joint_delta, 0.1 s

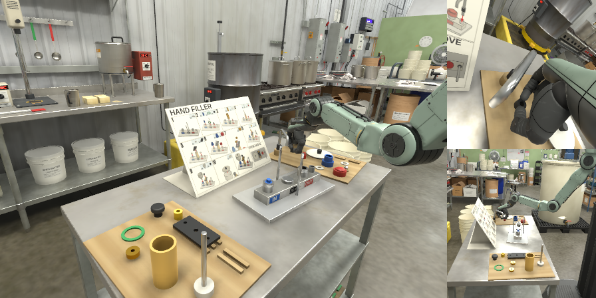R joints 24 25 75 -4 -60 6, 707 -278 46, 5 -3 -100, 86 -50 6, 5, tips 22 37 129, 24 71 130, 8 52 79, -13 50 70. Torso joints 735. Base. Camera 121 613 437, 71 -60 -36, -64 -77 3

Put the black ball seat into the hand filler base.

R500481595510421483495t501506498i501494497m500501498r500500498 B500500500
